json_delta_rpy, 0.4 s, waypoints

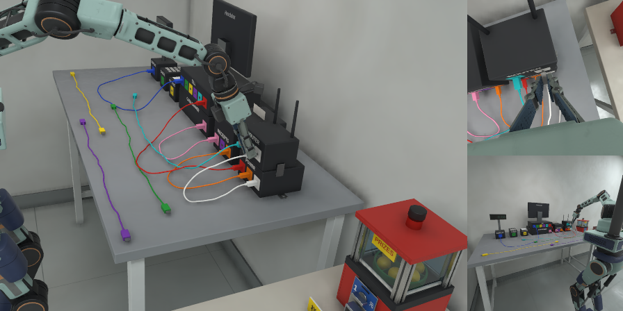R 698 -309 991, 42 -1 -91, 0 -100 1, 12. Base. Camera 157 -1297 1547, 40 79 -46, 91 -41 8

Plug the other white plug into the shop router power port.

{"arm": {"position": {"x": 12.0, "y": 0.3, "z": 0.0}, "rotation": {"roll": -0.2, "pitch": -1.3, "yaw": -0.1}, "grip": 0.00}, "base": {"forward": 0.2, "left": 0.0, "turn_left": 0.0}}
